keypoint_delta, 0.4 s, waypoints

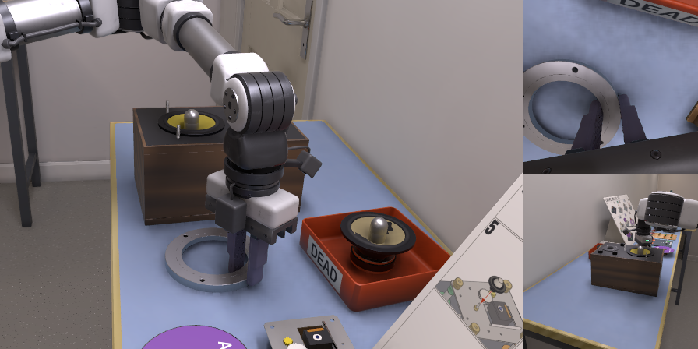R 14 415 568, 0 100 0, 74 -1 -67, 22. Base. Camera 433, 4 44 90, 100 -8 0

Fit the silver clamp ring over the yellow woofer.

R498380508508499494495500507
